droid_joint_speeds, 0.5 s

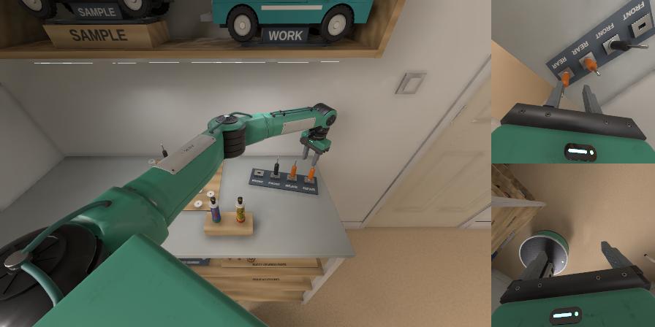R joints 11 78 -16 126 -102 93 -142, 414 -429 144, 0 0 -100, 0 -100 0, 110. L joints 84 11 -89 44 86 -86 9, 787 113 146, 0 0 -100, 43 90 0, 40. Torso joints 663. Base. Head 31 41. Camera 128 40 662, 64 38 -66, 51 -86 0

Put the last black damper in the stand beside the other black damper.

[0.00, 0.01, 0.01, 0.00, 0.01, 0.00, 0.00, 0.00, 0.06, 0.68, -0.02, 0.72, 0.04, -0.04, 0.20, 0.64, -0.003, 0.000, 0.000, 0.000, 0.00, 0.00]
